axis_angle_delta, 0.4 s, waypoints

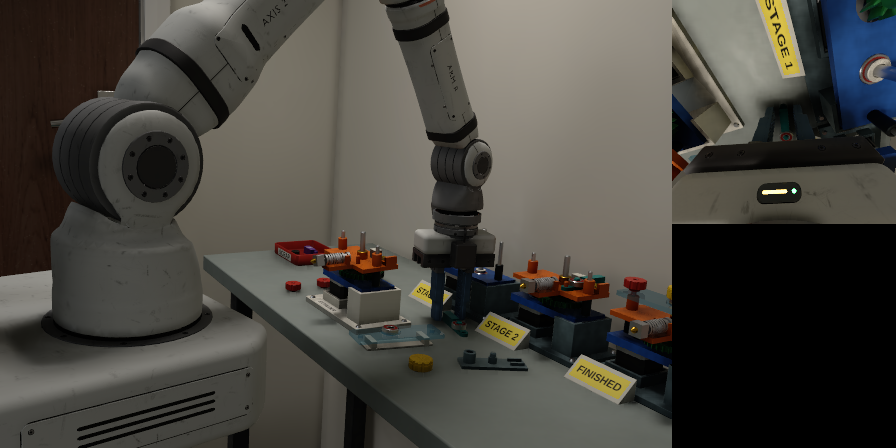R 565 11 16, 0 0 -100, 90 -44 0, 26. Base. Camera -233 -660 349, 63 75 -20, 77 -64 5

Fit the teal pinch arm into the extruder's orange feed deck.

position: 0.0 0.0 0.0; rotation: 0.26 0.40 -0.88 0.8; gripper: 0.0
